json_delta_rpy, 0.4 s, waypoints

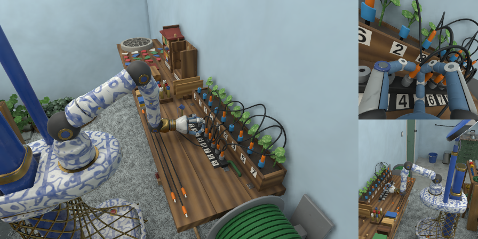R 654 41 70, 96 -27 -3, -27 -96 1, 6, tips 0 -14 132, 8 8 131, -4 8 131. Base. Camera 278 -726 750, 24 76 -61, 95 -32 -3

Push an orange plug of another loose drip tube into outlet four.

{"arm": {"position": {"x": 0.9, "y": -0.1, "z": -1.7}, "rotation": {"roll": 0.0, "pitch": -0.1, "yaw": 0.0}, "grip": 0.14, "thumb": {"thumb_x": 0.0, "thumb_y": 25.0, "thumb_z": -22.0}, "index": {"index_x": -25.9, "index_y": -18.0, "index_z": -32.0}, "middle": {"middle_x": 23.1, "middle_y": -19.0, "middle_z": -32.0}}, "base": {"forward": 0.1, "left": -0.2, "turn_left": 0.0}}
